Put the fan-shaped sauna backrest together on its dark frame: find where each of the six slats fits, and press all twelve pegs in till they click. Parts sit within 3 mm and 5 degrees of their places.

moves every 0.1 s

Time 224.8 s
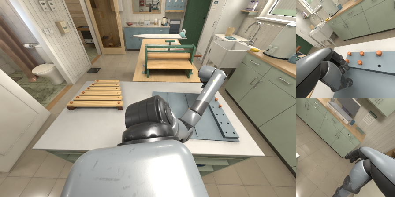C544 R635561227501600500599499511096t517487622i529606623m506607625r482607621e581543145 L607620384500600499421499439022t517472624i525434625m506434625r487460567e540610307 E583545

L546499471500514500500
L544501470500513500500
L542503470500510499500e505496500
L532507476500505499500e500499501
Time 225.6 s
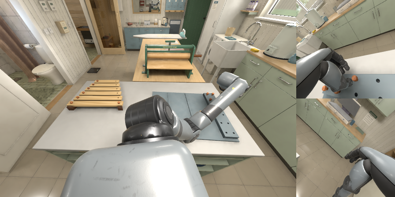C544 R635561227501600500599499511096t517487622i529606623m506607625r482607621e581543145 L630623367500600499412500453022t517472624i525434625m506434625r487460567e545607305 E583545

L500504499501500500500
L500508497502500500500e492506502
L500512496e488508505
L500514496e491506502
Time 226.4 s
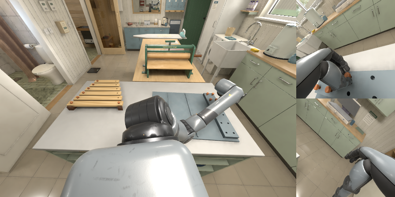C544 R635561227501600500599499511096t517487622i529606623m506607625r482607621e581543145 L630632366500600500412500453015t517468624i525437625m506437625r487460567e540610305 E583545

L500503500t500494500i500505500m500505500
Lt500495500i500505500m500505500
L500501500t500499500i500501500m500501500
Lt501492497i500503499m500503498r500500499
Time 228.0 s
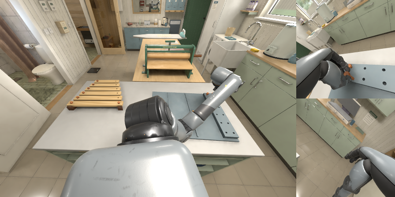C544 R635561227501600500599499511096t517487622i529606623m506607625r482607621e581543145 L614615372501600500421501439008t517464623i525440625m506441625r487459558e538611307 E583545

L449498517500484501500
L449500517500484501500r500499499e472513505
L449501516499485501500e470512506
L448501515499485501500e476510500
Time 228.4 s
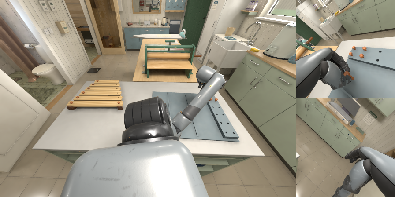C544 R635561227501600500599499511096t517487622i529606623m506607625r482607621e581543145 L591615379501600500437501422008t517464623i525440625m506441625r487458557e527617307 E583545

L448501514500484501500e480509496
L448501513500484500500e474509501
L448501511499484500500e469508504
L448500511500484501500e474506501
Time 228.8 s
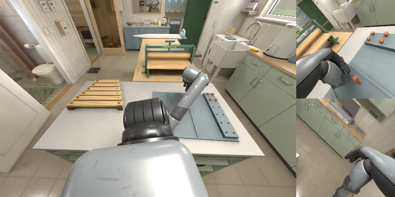C544 R635561227501600500599499511096t517487622i529606623m506607625r482607621e581543145 L568615385501600500458501409000t517455620i524445623m506446622r487458557e516620307 E583545

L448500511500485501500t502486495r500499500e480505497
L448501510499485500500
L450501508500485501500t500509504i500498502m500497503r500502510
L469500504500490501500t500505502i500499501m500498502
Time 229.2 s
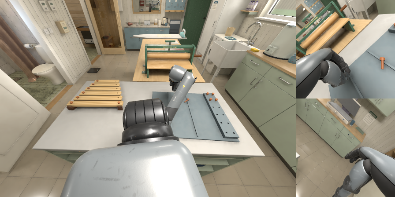C544 R635561227501600500599499511096t517487622i529606623m506607625r482607621e581543145 L546615389501600500479501402000t517457622i524443624m506446623r487459561e508623305 E583545

L490500501t499508503i500498501m500497502
Li500501500
L501500500500500500500
Lt500504501i500497501m500501499
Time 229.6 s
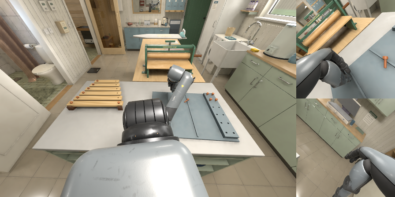C544 R635561227501600500599499511096t517487622i529606623m506607625r482607621e581543145 L545615389501600500481500402002t517462624i524444625m506444624r487460567e507623305 E583545

Lt500515502i502482503m500509490
Lt500531502i503467502m500516472
Lt501539500i504460499m500513462
L500500500t501537496i503470497m500503463
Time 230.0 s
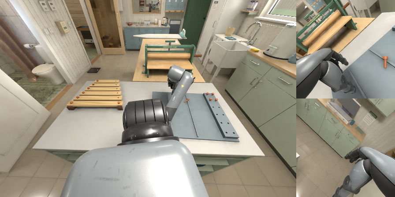C544 R635561227501600500599499511096t517487622i529606623m506607625r482607621e581543145 L545615389501600500480500402046t517496626i528406627m506460591r487460567e507623305 E583545

Li502482496m500498479
Lt500512497
Lm500499497
hold
Lt500497501i500499500
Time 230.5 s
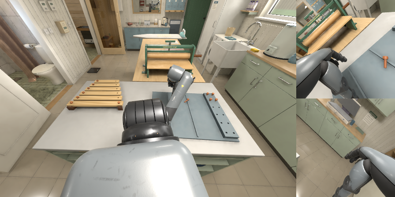C544 R635561227501600500599499511096t517487622i529606623m506607625r482607621e581543145 L545615389501600500480500402068t517513622i529399625m506457576r487460567e507623305 E583545

L502500500500498501500t500491502i500504500
L506500500500496502500t499486502i499510500
L510500500500492504500i499511500
L514500499499489506500t500489500i499510500
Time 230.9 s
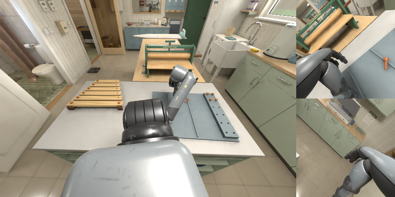C544 R635560227501600500599499511096t517487622i529606623m506607625r482607621e581543145 L548615389498600500487500401051t517500624i528408625m506456575r487460567e510622306 E583545

L517500499499487507500t500491500i499510500
L519500500500485508500t500491500i499510500
L519500500500484508500t500490500i499510500
L519500500500484508500t500492500i499511500e526490507
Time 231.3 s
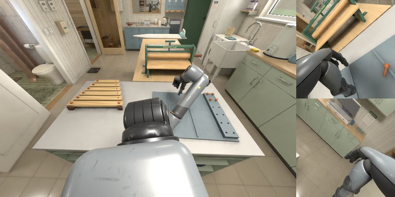C544 R635561227501600500599499511096t517487622i529606623m506607625r482607621e581543145 L555615389486599498510499400035t517490624i527420625m506456575r487460567e518619310 E583545

L519500500500485508500t500493499i499512499e531488502
L519500500500485508500t500493499i499507499e534486499
L520500499500485508500t500492500i499506500e534485499
L520500499500485508500t500502500i500501500e533483500
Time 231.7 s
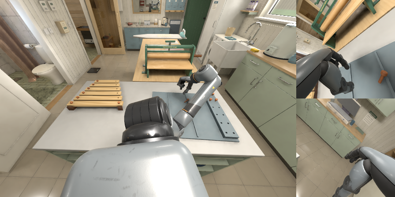C544 R635561227501600500599499511096t517487622i529606623m506607625r482607621e581543145 L563615388475597493533502405021t517481623i526431625m506456575r487460567e533613310 E583545

L519501500500485508500t500497500i499507499m500500498r500500499e532480500
L518501501500485508500i500501500m500500499r500500501e531478501
L518503500500484507500t500495500r500500501e530476503
L518505500500484507500t500495500m500500501r500500501e528473504
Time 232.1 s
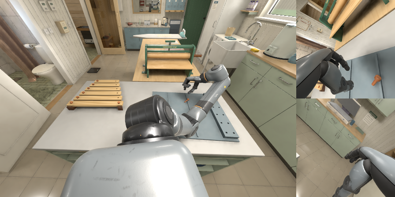C544 R635561227501600500599499511096t517487622i529606623m506607625r482607621e581543145 L571615388467593486554507416017t517478624i525434625m506456574r487460567e547603311 E583545

L517507500500485508500t500493499i499506499m500500499r500500499e524472507
L515510501499485508500t500499500i500499500m500499500r500500499e522469509
L513517500500489506500t500499500i500499500m500500501e518474507
L512525499500494503500m500500501e510483504
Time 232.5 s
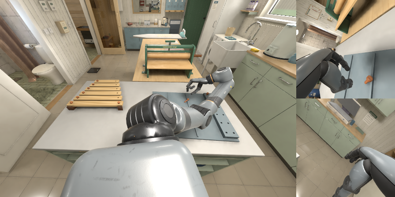C544 R635561227501600500599499511096t517487622i529606623m506607625r482607621e581543145 L578620388460589478569514429013t517474623i525434625m506456574r487460566e556590314 E583545

L508526499
L503520500
L500512501
hold
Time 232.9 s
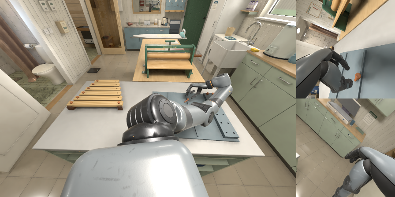C544 R635560227501600500599499511096t517487622i529606623m506607625r482607621e581543145 L580629388460589477571514431013t517474623i525433625m506456575r487460566e557588315 E583545

L500500500500500500500
hold
hold
L500502500
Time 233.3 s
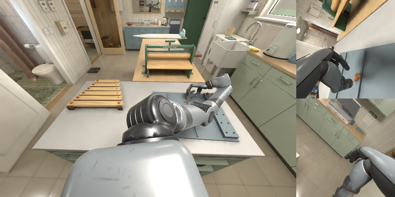C544 R635560227501600500599499511096t517487622i529606623m506607625r482607621e581543145 L580629388460589477571514431013t517474623i525433625m506456575r487460566e557588315 E583545

L500504500
L500505500
L500506500
L500506500
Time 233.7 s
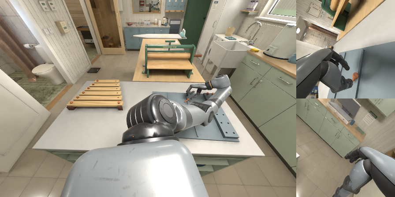C544 R635560227501600500599499511096t517487622i529606623m506607625r482607621e581543145 L580631388460589477571514431013t517474623i525433625m506456575r487460566e557588315 E583545

L500505500
L500505500
L499505500
L499505500
